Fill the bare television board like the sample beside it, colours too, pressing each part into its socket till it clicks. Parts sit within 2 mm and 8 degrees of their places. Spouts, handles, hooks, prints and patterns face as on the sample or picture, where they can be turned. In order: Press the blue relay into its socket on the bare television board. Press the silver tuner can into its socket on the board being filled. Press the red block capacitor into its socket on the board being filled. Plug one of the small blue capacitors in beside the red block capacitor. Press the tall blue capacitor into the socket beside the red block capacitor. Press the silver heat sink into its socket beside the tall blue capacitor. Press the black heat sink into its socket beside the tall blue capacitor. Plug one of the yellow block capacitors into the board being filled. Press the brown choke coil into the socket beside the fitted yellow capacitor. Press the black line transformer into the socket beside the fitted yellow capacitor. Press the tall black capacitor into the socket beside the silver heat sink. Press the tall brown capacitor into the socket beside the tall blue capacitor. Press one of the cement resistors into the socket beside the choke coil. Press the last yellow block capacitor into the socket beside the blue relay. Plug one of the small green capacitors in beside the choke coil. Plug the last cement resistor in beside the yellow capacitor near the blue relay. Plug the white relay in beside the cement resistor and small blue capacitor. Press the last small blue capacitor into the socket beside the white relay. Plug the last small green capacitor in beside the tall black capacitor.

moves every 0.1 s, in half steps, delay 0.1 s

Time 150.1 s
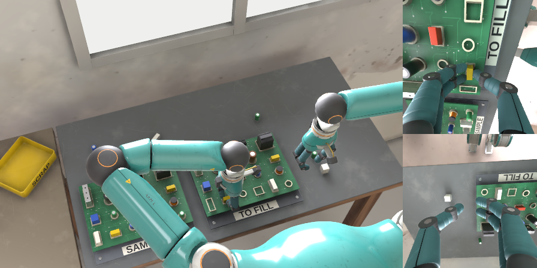C556 R575790427500600500406500467022t500480645i512519647m488519647e650728429 L519811408498600505534505406010t500514644i512486646m488486646e447741391

R522526544 L499488502t500506501m500495500e501484496
R522528546e516514496 L499476502500498500500
R520528544 L500466500498488499500i500498501
R518530543 L499460502498476499500t500503501i500497501m500497501
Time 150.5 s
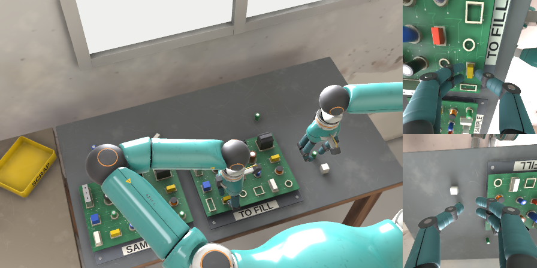C556 R580795437500600500406500467022t500480645i512519647m488519647e654732428 L519808409498600505535505406020t500519645i512482646m488482646e447737390

R521536542 L497458503498468499500
R520534539 L492454506498464499500
R517538534 L486454512497462497500t500501500m500499500
R513540527 L483458516497464497500t500501500
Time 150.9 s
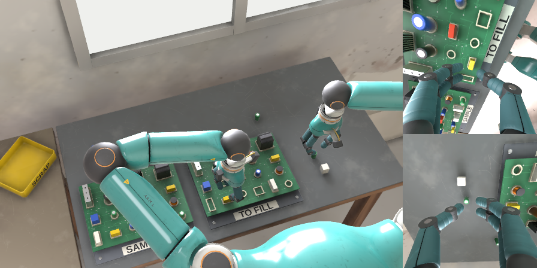C556 R584802445500600500406500467022t500480645i512519647m488519647e656736429 L517798410499600503557503418025t500521645i512480647m488479647e446733387

R506532514 L480464517496464499500
R503520505 L482468518498464499500
R499510502 L483478516498470499500
R500506500 L488486513499480498500
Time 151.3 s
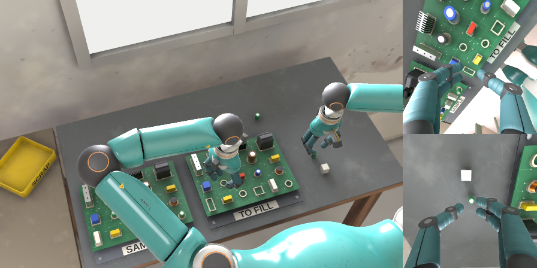C556 R585808448500600500406500467022t500480645i512519647m488519647e657739429 L513790413500600500576500436026t500522645i512480647m488479647e444730384

L492494506500490500500
L498498501500496500500
hold
hold
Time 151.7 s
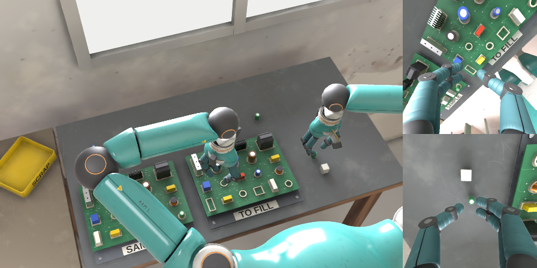C556 R585809448500600500406500467022t500480645i512519647m488519647e657739429 L512789414501600500581499441026t500522645i512480647m488479647e443730383

R500504500
R498510499
R498518499
R498520499t500504500i500496500m500495500
